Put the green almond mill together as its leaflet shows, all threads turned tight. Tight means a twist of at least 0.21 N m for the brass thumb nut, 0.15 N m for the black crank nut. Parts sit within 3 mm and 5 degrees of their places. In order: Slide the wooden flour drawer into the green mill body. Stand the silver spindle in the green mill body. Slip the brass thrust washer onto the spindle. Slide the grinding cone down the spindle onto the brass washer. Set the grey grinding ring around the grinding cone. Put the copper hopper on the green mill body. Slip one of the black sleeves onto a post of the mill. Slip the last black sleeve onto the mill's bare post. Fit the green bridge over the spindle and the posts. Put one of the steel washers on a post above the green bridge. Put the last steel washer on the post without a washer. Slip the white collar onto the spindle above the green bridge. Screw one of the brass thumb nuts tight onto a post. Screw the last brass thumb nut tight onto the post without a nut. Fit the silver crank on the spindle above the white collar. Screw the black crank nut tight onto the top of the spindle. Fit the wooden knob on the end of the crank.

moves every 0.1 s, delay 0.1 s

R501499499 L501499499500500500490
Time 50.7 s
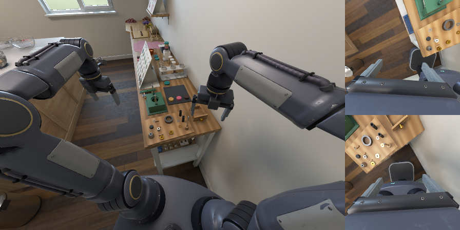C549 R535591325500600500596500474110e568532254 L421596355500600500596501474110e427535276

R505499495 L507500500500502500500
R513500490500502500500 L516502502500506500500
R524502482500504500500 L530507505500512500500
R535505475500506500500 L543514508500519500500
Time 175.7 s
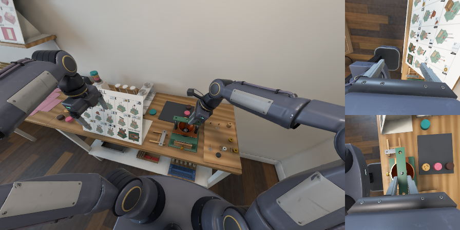C549 R523615339464593511527499596025e579538266 L419596330500600500527500596100e418539252

hold
hold
R501499499
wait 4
R497494502
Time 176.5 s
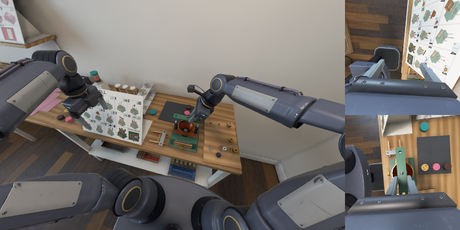C549 R523612338464593511527499596025e579538265 L419596330500600500527500596100e418539252

R494489506
R488491511
R484497514
R486501512
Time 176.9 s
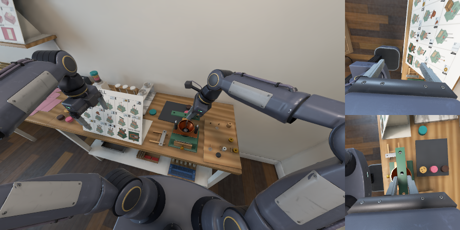C549 R519610342464593510527500596025e577539268 L419596330500600500527500596100e417539252

R491503508500500501500
R497502503
hold
R501499498500500500500
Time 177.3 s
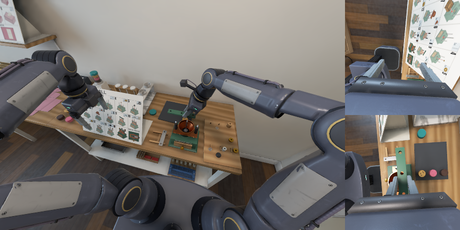C549 R516611345464593510527500596025e575540273 L419596330500600500527500596100e418539252

hold
hold
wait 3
R505496495
R511493490
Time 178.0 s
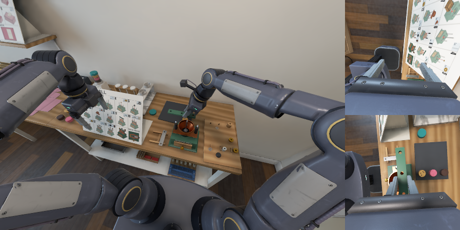C549 R516611345464593510527500596025e575540273 L419596330500600500527500596100e418539252

R516496484
R517503482
R513508487
R507509493
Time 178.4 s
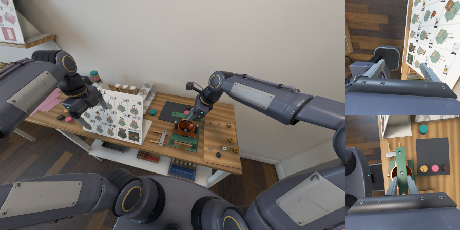C549 R521610340464593510527500596025e578538267 L419596330500600500527500596100e418539252

R503506497
hold
hold
hold
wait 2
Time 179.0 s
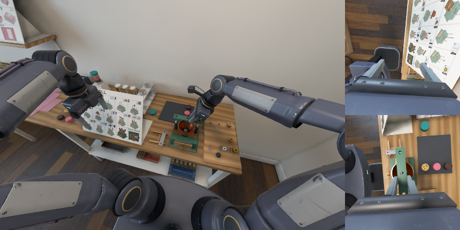C549 R523613338464593510527500596025e579538265 L419596330500600500527500596100e418539252

hold
R499504499500499500500
R499509499
R500511499
R501510499501500501500
R501509498
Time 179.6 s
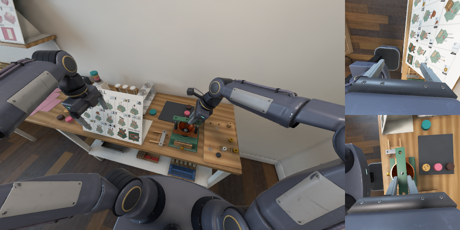C549 R523616339464593509526500596025e579539267 L419596330500600500527500596100e418539252

R500508498
hold
hold
hold
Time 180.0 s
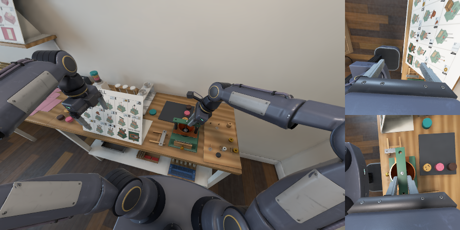C549 R523620338464593510526500597025e579539268 L419596330500600500527500596100e418539252

hold
R501499499
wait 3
R500501498
R501503498500501500500
R501506498
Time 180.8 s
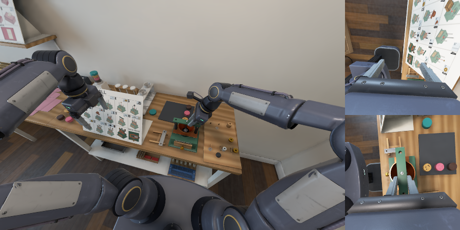C549 R523621338464593510526500596025e579539268 L419596330500600500527500596100e418539252

R501509498
R500511499
R500511499
R500507499
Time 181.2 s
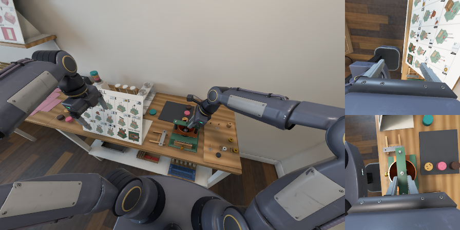C549 R523625338464593510527500596025e579540269 L419596330500600500527500596100e418539252

hold
hold
R501500498500500500511
hold
hold
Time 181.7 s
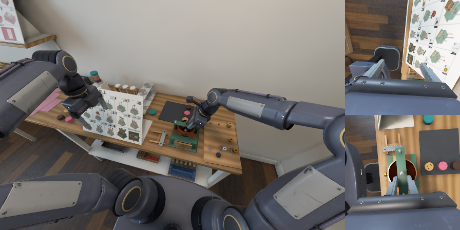C549 R523626338464593510527500596025e579540270 L419596330500600500527500596100e418539252

R500500499
hold
R500499499
hold
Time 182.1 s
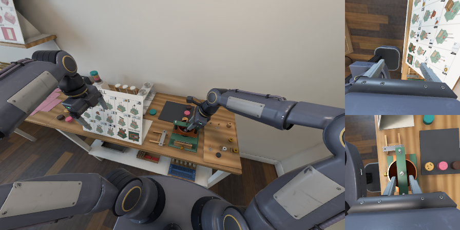C549 R523626338464593510527500596036e579540270 L419596330500600500527500596100e418539252

hold
R500487499
R501474499
R502463499
R504460500500499500492
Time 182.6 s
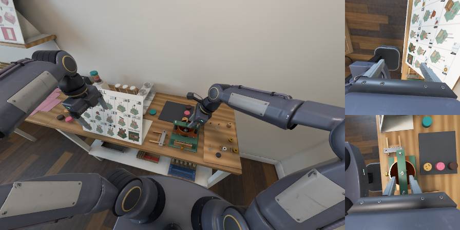C549 R523620338464593510527500596036e579539268 L419596330500600500527500596100e418539252

R510471503500497498500
R519488506499495497500
R533509511498492494500
R545523515499488491500
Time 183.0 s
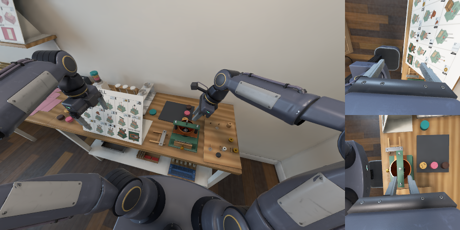C549 R527610340466594508523500597028e580539266 L419596330500600500527500596100e418539252

R550535517499485489500
R549540516499484489500e503513524
R548544516500484488500e503514525
R546544516501484488500
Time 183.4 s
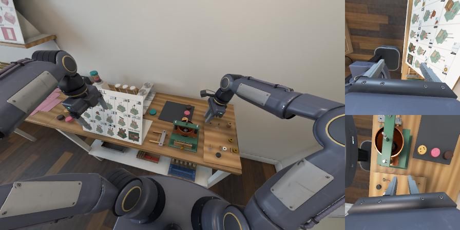C549 R549625347480598500501500600028e582543274 L419596330500600500527500596100e417539252

R546545516502485489500
R544543515502487490500
R539540513502490492500
R529534511502493494500
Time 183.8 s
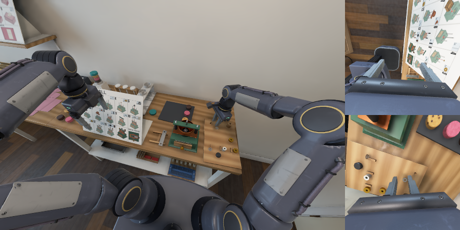C549 R568644354496600498480501598028e585551284 L419596330500600500527500596100e417539252

R519525507502496496500
R510518503501498498500
R504509500
hold
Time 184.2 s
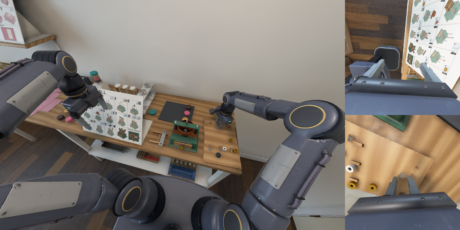C549 R575654356500600500475500597028e587556289 L419596330500600500527500596100e417539252

hold
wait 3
R500499500
hold
hold
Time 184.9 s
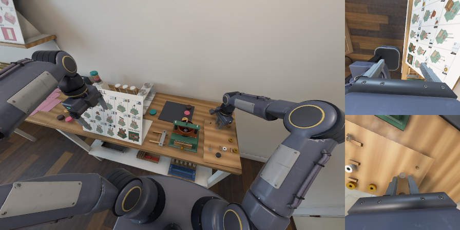C549 R575654356500600500475500597028e587556290 L419596330500600500527500596100e417539252

hold
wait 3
R500506498
R500513498
R500516498
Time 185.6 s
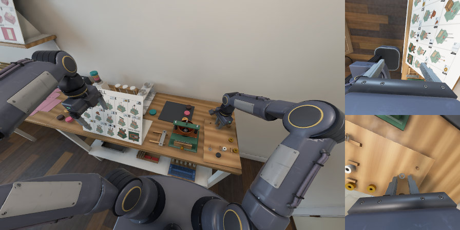C549 R575656356500600500475500597028e587557290 L419596330500600500527500596100e417539252

R500514499
R500508499
hold
hold
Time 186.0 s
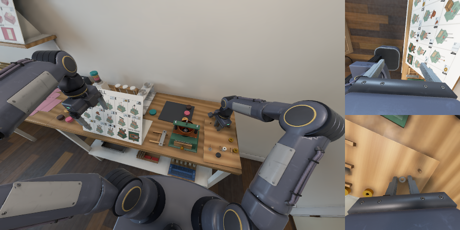C549 R575661356500600500475500597028e588559292 L419596330500600500527500596100e417539252

R500501499500500500497
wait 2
R500501499500500500496
hold
R500501498500500500497
hold
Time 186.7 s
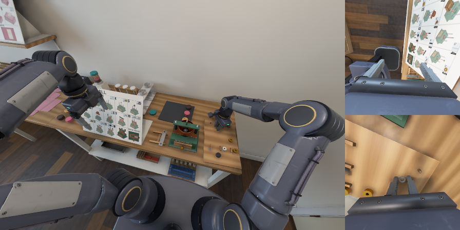C549 R575661356500600500475500597024e588559292 L419596330500600500527500596100e417539252

R501501498500500500497
hold
R500501499500500500497
hold
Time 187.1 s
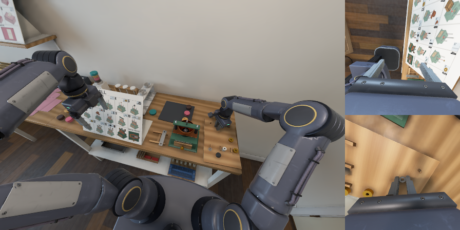C549 R575661356500600500475500597018e588559292 L419596330500600500527500596100e418539252

hold
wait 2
R500490499
R498478498
R492465498
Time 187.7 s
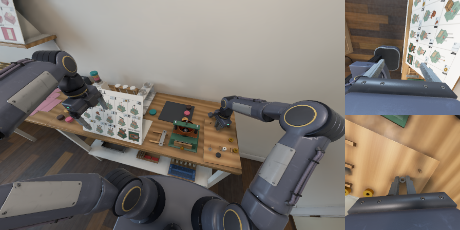C549 R575660356500600500475500597017e587558292 L419596330500600500527500596100e417539252

R484458496
R474458494
R465460492
R458464490
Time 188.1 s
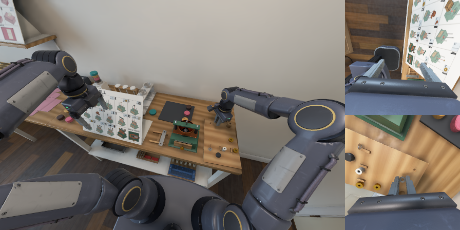C549 R568644355500600500475500597017e584552286 L419596330500600500527500596100e417539252

R454463489
R452464489
R451464489
R453465489
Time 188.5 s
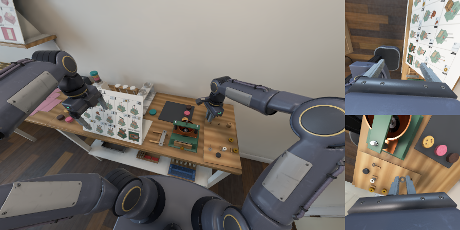C549 R550629351500600500475500597017e577546282 L419596330500600500527500596100e417539252

R452464489
R450467489
R450474488
R450486488
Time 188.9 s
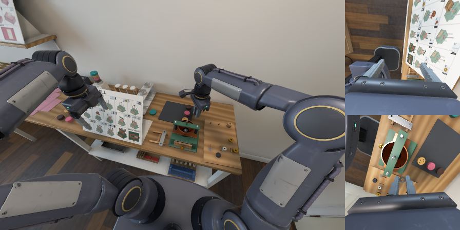C549 R529615348500600500475500597017e569543281 L419596330500600500527500596100e418539252

R451498489
R460511491
R470520492
R483521495
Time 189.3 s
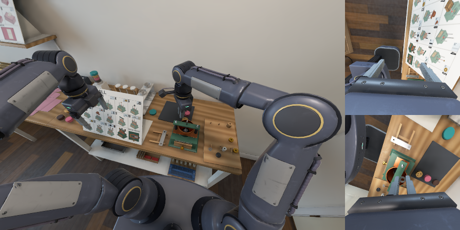C549 R511612344500600500475500597017e559543285 L419596330500600500527500596100e418539252

R493516497
R499508498
hold
hold
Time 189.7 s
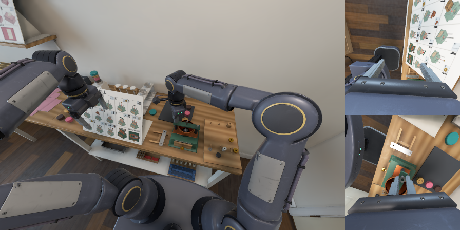C549 R504620343500600500475500597017e556545287 L419596330500600500527500596100e418539252

hold
hold
R501500499
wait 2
R502499498
hold
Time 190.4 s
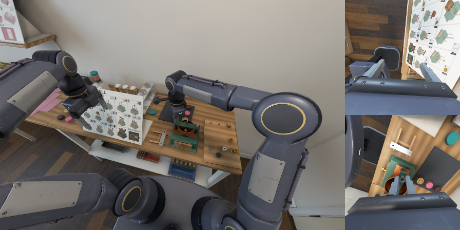C549 R504620343500600500475500597017e556545287 L419596330500600500527500596100e418539252

hold
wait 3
R501503499
R501506500500500499500
R501507499
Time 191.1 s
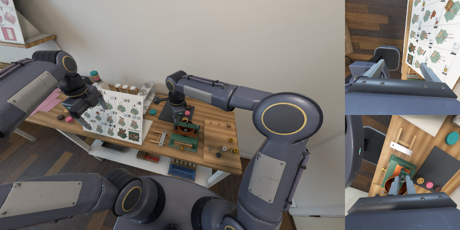C549 R505621343500600500475500597017e557545287 L419596330500600500527500596100e418539252

R500506499
R501508498
R501509499
hold
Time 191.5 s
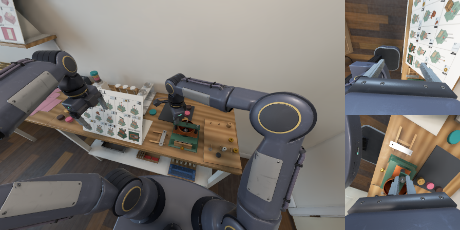C549 R505624343501600500475500597017e556545288 L419596330500600500527500596100e418539252

hold
hold
R501500499501500500509
hold
hold
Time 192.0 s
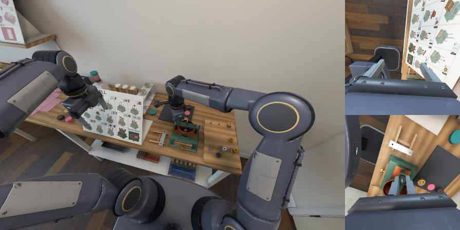C549 R505625343501600500475500597017e556546288 L419596330500600500527500596100e418539252

hold
hold
hold
R501488498 L511500498501502501460
R502476498 L523503496501505502460
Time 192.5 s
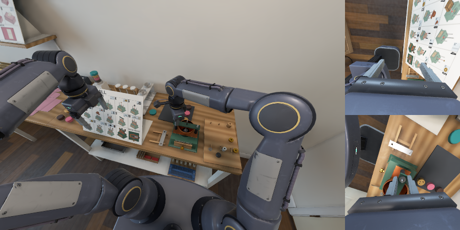C549 R505625343501600500475500597026e556546288 L420596330500600500527500596100e418539252

R508466498500501500500 L537508494501510503460
R516464497500503500500 L547513493502514505500
R530470496500506500500 L555516491503518506500
R542480494500510500500 L557516490503520506460
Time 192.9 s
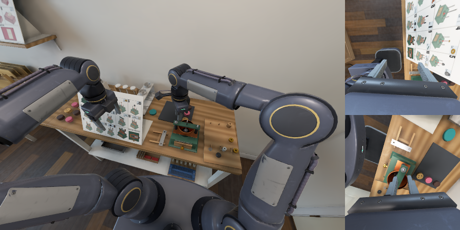C549 R509612343501600501478500597026e558543284 L436601328494600503542500591079e416540251

R554488490500514500500 L557517489504522506460
R560491487500518500500 L558518489505524506468
R562492483500520500500 L557517488506525506500
R562492480500521500500 L557517489507526506500
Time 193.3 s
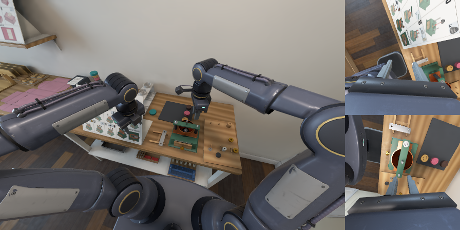C549 R531607338501600500500500600026e569538273 L459608323487598513569500572049e416540256

R560493478500522500500 L557517490508526505500
R558493475499523500500 L558517491508526504500
R557492472499523500500 L559517492508527504500
R557492469500523500500 L561517493509527503500
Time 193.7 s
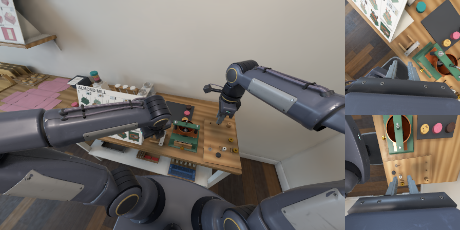C549 R556604328500600500532500595026e578535257 L483616319487595529591500541028e422536268

R555493466500523500500 L561517495509526502500
R552493464500523500500 L560516496509526501500
R551493462500522500500 L562516498509526500500e548496523
R550492460500521499500 L563516500510525499500
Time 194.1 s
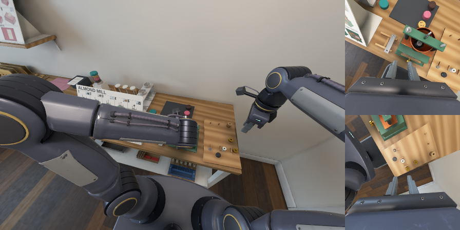C549 R579601314500600500561500579026e580534238 L508623316498590544600501504028e439532282

R548493459499519499500 L562516502509522498500
R547493456499519500500 L563517504508522498500
R545493455500517500500 L561516508507519498500
R542493455500515499500 L557516510506517498500
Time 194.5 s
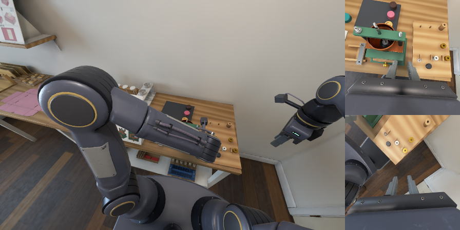C549 R599599296499600500581500559026e578535223 L534630316515584552596500472028e461533289

R538494457500512499500 L549519510505513498500
R532495462499510500500 L538523510504510498500
R522496472499507500500 L523529507503506498500
R514497482500504499500 L511533505
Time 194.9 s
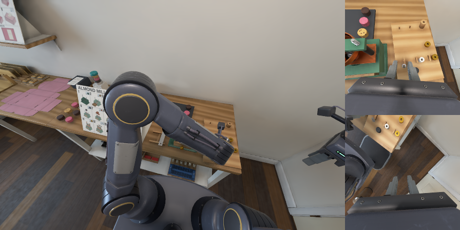C549 R613597279499600500590501544026e573536213 L553639319525581553590501456028e479538294

R506498490500502499500 L503528503
L500519502
L499509501
L498503501
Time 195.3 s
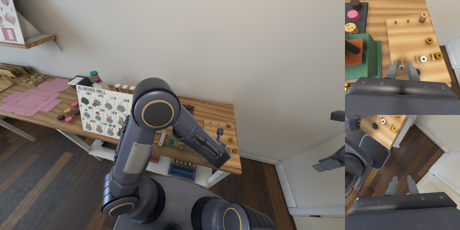C549 R616596276500600500591500542026e572537211 L555650320526580554590500455028e489543295

hold
hold
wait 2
R498499500 L498499500
R497499500
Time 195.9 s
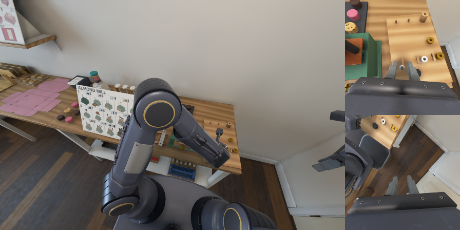C549 R616596276500600500591500542026e572537211 L555650320527580554590500455028e490543295

L498499500
hold
hold
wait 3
L499508498
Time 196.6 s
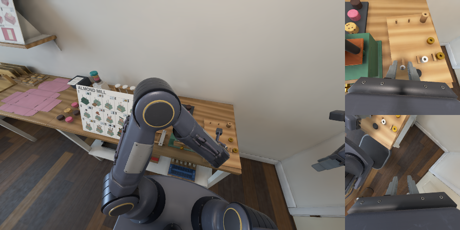C549 R616596276500600500591500542026e572537211 L554650320527580554590500455028e490543295

L500517497501499500500
L500522498
L500520499
L499512500
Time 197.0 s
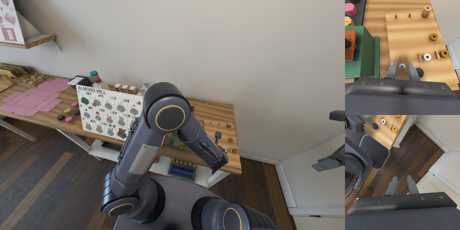C549 R616596276500600500591500542026e572537211 L555657320526580555590501456028e495546295

L498504499
hold
L499499499500500500497
L499499499500500500496
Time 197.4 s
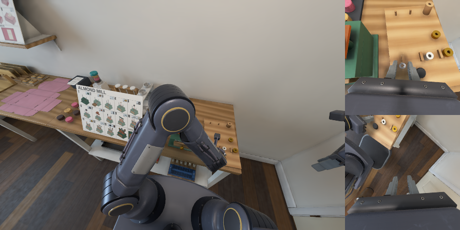C549 R616596276500600500591500542026e572537211 L555659320526580554590501456028e497547295

hold
L499500500500500500497
hold
L499499500500500500497
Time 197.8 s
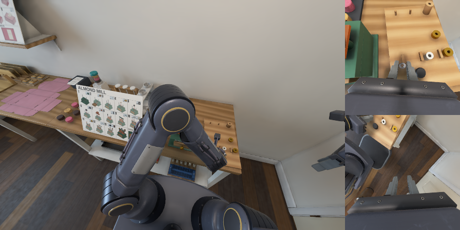C549 R616596276500600500591500542026e572537211 L555659320526580554590501456021e497547295

hold
L499499500500500500497
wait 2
L499500499
hold
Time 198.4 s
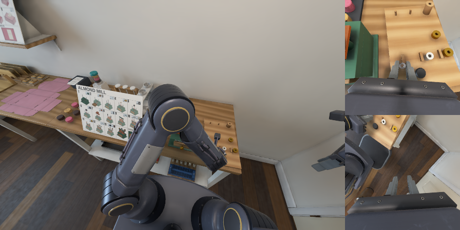C549 R616596276500600500591500542026e572537211 L555659320526580554590501456018e497547295

hold
hold
hold
L498489500
L497477500499500500500
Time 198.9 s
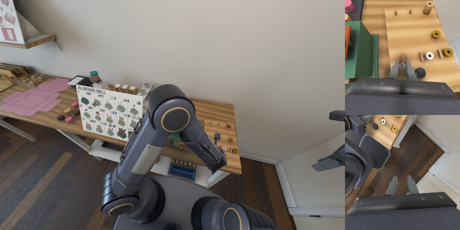C549 R616596276500600500591500542026e572537211 L555659320526580554590501456018e497547295

L494461503497500501500
L490451507494500502500
L485446511490501504500e443485513
L481449513486502507500e445492517
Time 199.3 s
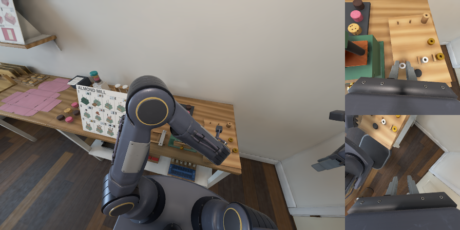C549 R616596276500600500591500542026e572537211 L553648321525582552590501456018e484541296

L478449515483502508500
L477451515481503509500
L477460514480503510500
L477471515480503510500
